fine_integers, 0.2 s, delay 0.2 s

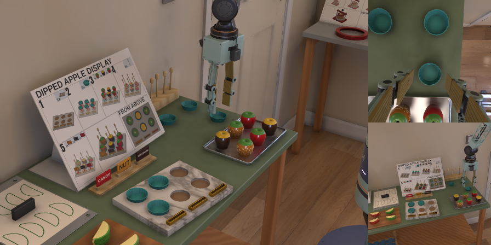R 652 -46 66, 0 1 -100, -61 -80 -1, 74. Base. Camera 687 1727 918, 4 -88 -47, -100 -6 3
65249,-4571,6579,-29647,9995,23,7437,0,0,0

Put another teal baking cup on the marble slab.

65290,-4523,5817,-29761,10036,-1,7437,-9,-3,1
